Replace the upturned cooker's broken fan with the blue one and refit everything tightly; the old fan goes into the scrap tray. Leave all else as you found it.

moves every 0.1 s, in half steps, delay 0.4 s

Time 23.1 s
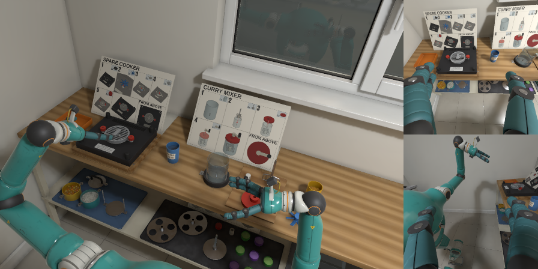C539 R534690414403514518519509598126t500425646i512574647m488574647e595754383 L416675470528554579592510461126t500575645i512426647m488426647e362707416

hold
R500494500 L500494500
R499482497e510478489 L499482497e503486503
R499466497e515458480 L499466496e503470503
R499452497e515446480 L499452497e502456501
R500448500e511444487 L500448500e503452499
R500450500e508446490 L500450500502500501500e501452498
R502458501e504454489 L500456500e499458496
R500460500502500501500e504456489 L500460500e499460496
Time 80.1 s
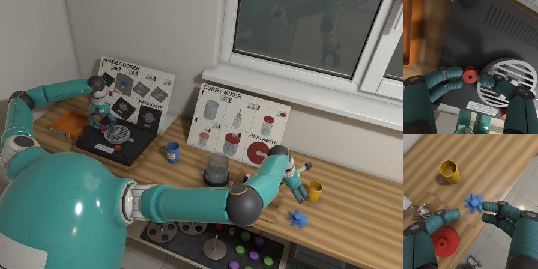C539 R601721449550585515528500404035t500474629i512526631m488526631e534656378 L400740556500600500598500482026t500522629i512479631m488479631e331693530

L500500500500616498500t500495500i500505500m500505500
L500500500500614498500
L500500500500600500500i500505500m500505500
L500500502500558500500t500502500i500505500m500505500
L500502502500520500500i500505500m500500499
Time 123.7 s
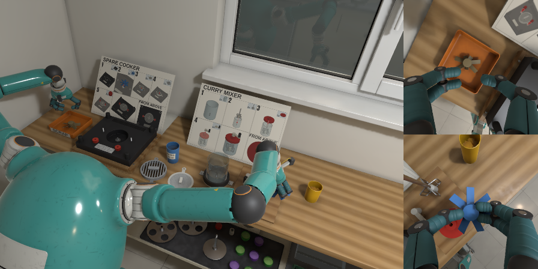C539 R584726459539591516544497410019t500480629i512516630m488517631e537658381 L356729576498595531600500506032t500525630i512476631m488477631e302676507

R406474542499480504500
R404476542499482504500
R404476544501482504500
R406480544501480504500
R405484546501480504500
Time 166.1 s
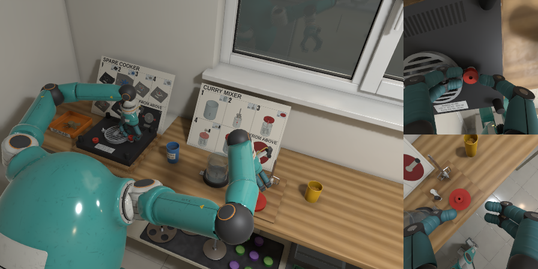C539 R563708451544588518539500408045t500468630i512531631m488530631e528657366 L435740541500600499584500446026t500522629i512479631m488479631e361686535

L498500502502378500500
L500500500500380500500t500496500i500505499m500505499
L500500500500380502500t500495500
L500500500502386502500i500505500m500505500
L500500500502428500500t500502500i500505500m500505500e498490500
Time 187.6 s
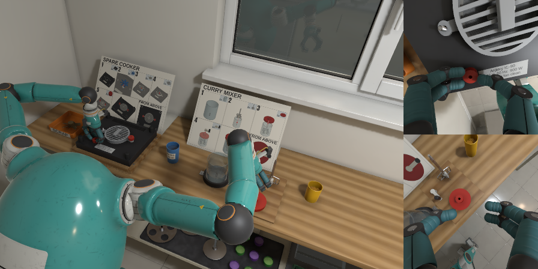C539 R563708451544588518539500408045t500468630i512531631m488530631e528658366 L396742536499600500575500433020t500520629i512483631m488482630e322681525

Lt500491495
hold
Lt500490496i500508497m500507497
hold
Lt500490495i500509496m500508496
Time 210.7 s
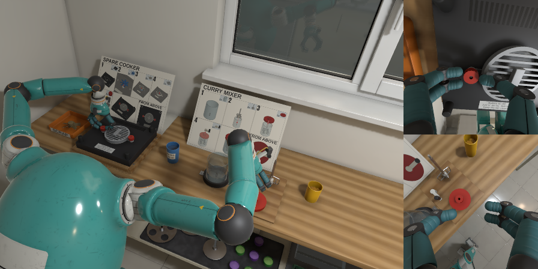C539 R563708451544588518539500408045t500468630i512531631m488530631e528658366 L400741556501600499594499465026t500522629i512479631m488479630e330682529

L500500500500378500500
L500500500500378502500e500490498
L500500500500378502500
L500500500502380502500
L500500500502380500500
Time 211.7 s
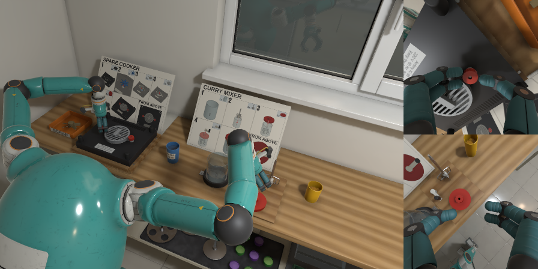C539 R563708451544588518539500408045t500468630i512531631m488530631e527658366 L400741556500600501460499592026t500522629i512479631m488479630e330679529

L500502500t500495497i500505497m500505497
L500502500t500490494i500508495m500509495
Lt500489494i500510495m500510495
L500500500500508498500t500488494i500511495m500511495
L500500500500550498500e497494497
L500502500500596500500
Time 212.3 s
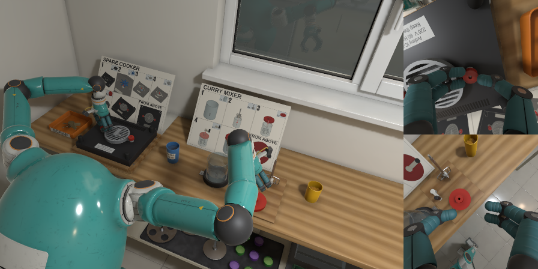C539 R563708451544588518539500408045t500468630i512531631m488530631e527658366 L400740556499600500432500574019t500519629i512483631m488484631e331679529

L500502500498616500500m500511494
L500502500498620500500
L500502500500622498500e496502499
L500502500500622498500
L500502500498622500500
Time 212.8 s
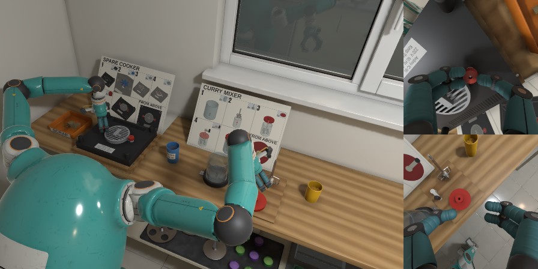C539 R563708451544588518539500408045t500468630i512531631m488530631e527659366 L400740556500600501473499596018t500518629i512484631m488484631e330679528

L500502500498622500500
L498502500500622498500
L498502500500622498500e498498498
L498502500500622500500
L500502500498620500500
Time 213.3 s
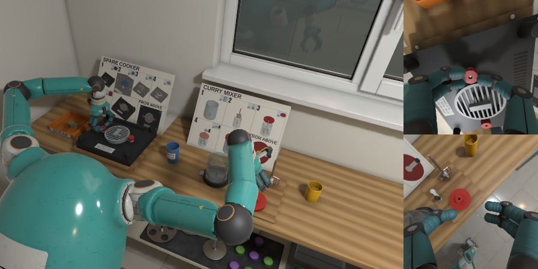C539 R563708451544588518539500408045t500468630i512531631m488530631e527658366 L400740556501600500575500566018t500518629i512484631m488484631e330681529

L500502502498622500500
L500502502498622498500
L500502502500620498500e500502502
L500502502500620498500
L500502502500622500500
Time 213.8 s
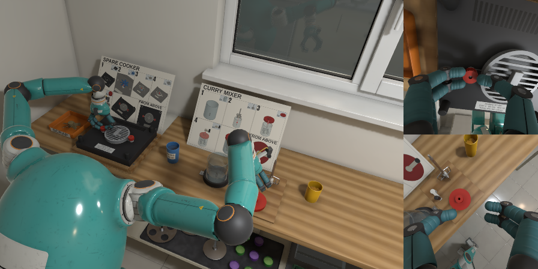C539 R563708451544588518539500408045t500468630i512531631m488530631e527658366 L400741556501600499592499462018t500518629i512484631m488484631e330682529

L500502502498622500500
L500502502498622500500e498500500
L500502502498622498500
L500502502498622498500
L500502502500614500500
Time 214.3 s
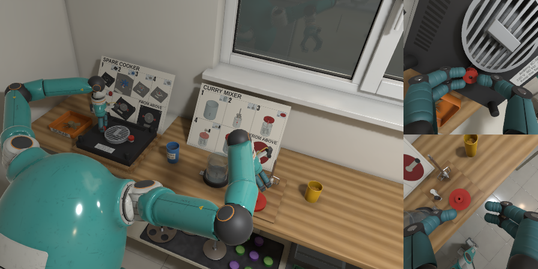C539 R563708451544588518539500408045t500468630i512531631m488530631e527658366 L400741556500600500506500400018t500518629i512484631m488484631e330683529

L500502502500572500500
L500502500500528500500
hold
hold
Lt500491496i500509496m500509496
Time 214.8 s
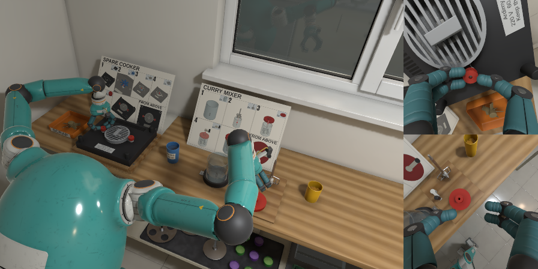C539 R563708451544588518539500408045t500468630i512531631m488530631e527658366 L400741556499600500416499446018t500518629i512484631m488484631e331684529

L502500500t500497499i500503499m500503499
Lt500501500i500499500m500499500
L500498500t500502500i500498500m500497500
Lt500504500i500496500m500496500
Li500496500m500496500
Lt500502500m500497500
hold
L500496502t500502500i500497499m500497499
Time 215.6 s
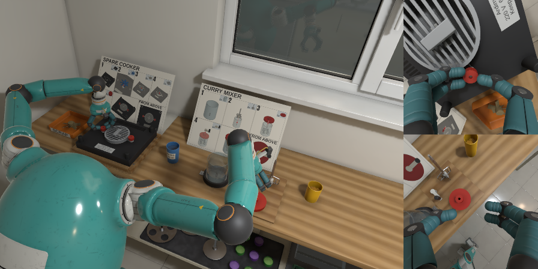C539 R563708451544588518539500408045t500468630i512531631m488530631e527658366 L400740556499600500413499450019t500519629i512483631m488483631e331685529

L500480500t500511500i500489499m500489499
L500462500500498498500t500514507i500481511m500481511
L498450500507488497500t500516513i500485513m500485513
L493444496513476497500t500513513m500491510e482470488
L485442493522462493500t500508508i500494505m500494505e464464478
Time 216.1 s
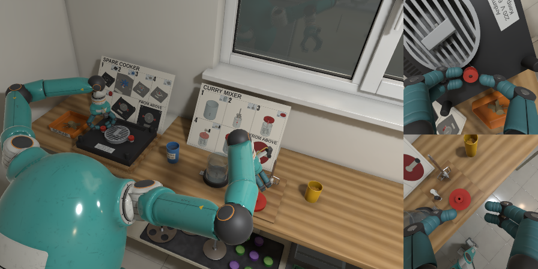C539 R563708451544588518539500408045t500468630i512531631m488530631e527658366 L400740556499600500413499450029t500524629i512478631m488478631e331684529

L478444489528450486500i500496503
L471448485531442482500
L467450484532440478500
L461458483529444474500
L459460482525450473500
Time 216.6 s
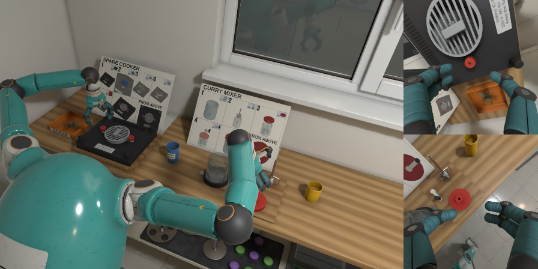C539 R563708451544588518539500408045t500468630i512531631m488530631e527658366 L398726555503599512426511433069t500544644i512458644m488458644e327678527

L460468485519464480500
L466474488511478488500
L479484491503490495500
L493494496500496498500
hold
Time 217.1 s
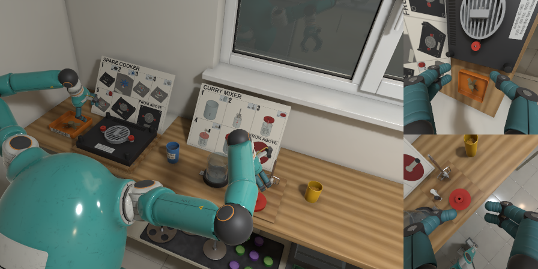C539 R563708451544588518539500408045t500468630i512531631m488530631e527658366 L389714552510591539468540414071t500544644i512457645m488456645e311672515

hold
hold
hold
hold
hold
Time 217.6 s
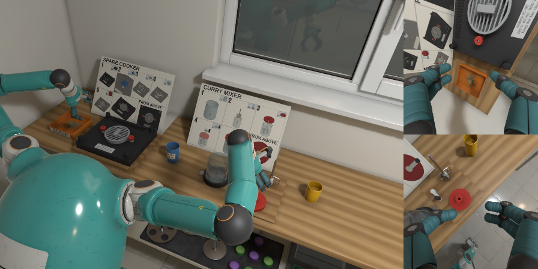C539 R563708451544588518539500408045t500468630i512531631m488530631e527658366 L384710550511589545480546414071t500544644i512457645m488456645e305670509

hold
hold
hold
hold
hold
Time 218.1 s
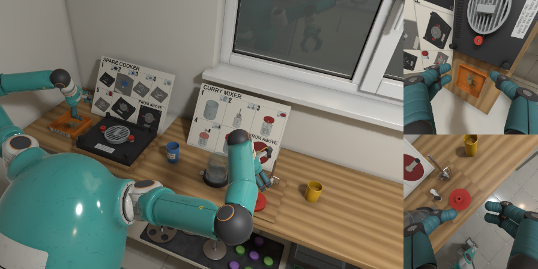C539 R563708451544588518539500408045t500468630i512531631m488530631e527658366 L384710550511589545479546414071t500544644i512457645m488456645e306670509

hold
hold
hold
hold
hold
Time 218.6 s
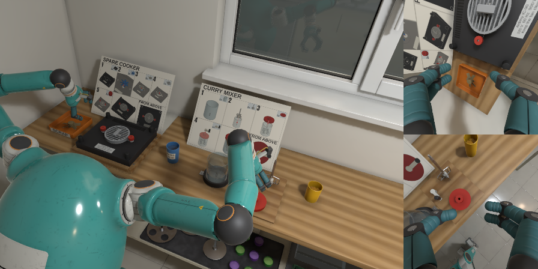C539 R563708451544588518539500408045t500468630i512531631m488530631e527658366 L384710550511589545479546414071t500544644i512457645m488456645e306670509

done
